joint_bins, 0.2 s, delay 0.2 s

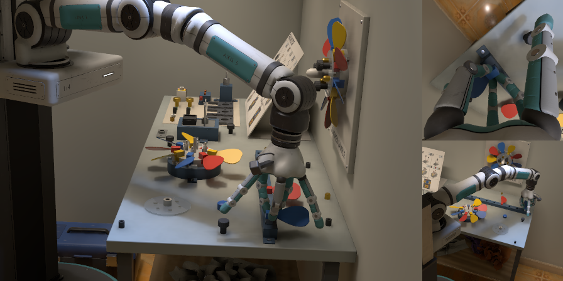R joints 11 75 37 -4 73 -124, 765 -154 52, -10 -4 -99, -40 92 0, 12, tips 0 -15 146, 100 -32 140, 8 11 146, -8 11 146, -95 -31 143. Torso joints 633. Camera 1183 -1358 614, -40 86 -31, 90 43 3

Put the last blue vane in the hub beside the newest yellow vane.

126 111 151 128 123 129 0 128 128 128 128 128 128 128 128 128 128 128 128 128 128 128 128
